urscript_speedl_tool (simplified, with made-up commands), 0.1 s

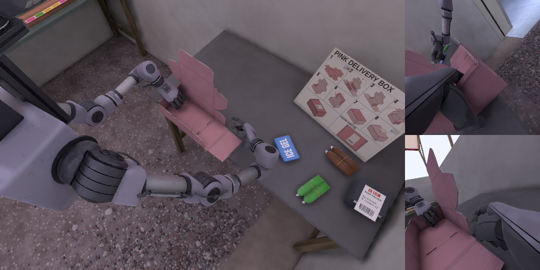R 70 953 517, -78 55 30, 25 -16 96, 0, tips 32 78 94, 26 110 121, 5 40 64, -11 37 58, -27 36 54. L -214 989 718, 15 97 19, -69 -3 72, 56, tips 15 -11 124, 24 -81 125, 5 -83 125, -14 -83 122, -36 -84 110. Base. Camera 1810, -6 88 47, 100 6 0

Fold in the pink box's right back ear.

right: speedl(in_tool([0.016, 0.033, 0.087, 0.01, 0.17, 0.15]), a=5)
right: rq_move(255)
right: set_thumb([0.000, 0.000, 0.000])
right: set_index([0.000, 0.000, 0.000])
right: set_middle([0.000, 0.000, 0.000])
right: set_ring([0.000, 0.000, 0.000])
right: set_little([0.000, 0.000, 0.000])
left: speedl(in_tool([0.000, 0.000, 0.000, 0.00, 0.00, 0.00]), a=5)
left: rq_move(100)
left: set_thumb([0.000, 0.000, 0.000])
left: set_index([0.000, 0.000, 0.000])
left: set_middle([0.000, 0.000, 0.000])
left: set_ring([0.000, 0.000, 0.000])
left: set_little([0.000, 0.000, 0.000])
set_base([0.000, 0.000, 0.00])
